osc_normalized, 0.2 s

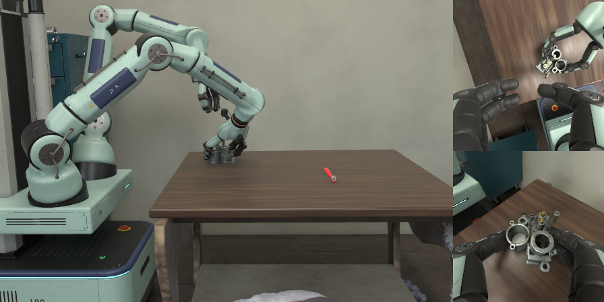R 520 178 527, -43 56 -71, 79 61 1, 76, tips 0 -49 176, 15 46 178, -15 54 178. L 482 312 665, 19 -15 -97, -18 -98 12, 30, tips 0 27 158, 15 -26 160, -15 -25 160. Camera 648 -1617 863, -6 98 -18, 100 5 -2

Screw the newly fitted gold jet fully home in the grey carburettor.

[0.004, 0.009, 0.002, -0.080, -0.082, 0.245, 0.20, 0.000, 0.000, 0.000, 0.000, 0.000, 0.000, 0.000, 0.000, 0.000, -0.065, 0.185, 0.057, -0.049, -0.145, -0.193, 0.61, 0.000, 0.000, 0.000, 0.000, 0.000, 0.000, 0.000, 0.000, 0.000]
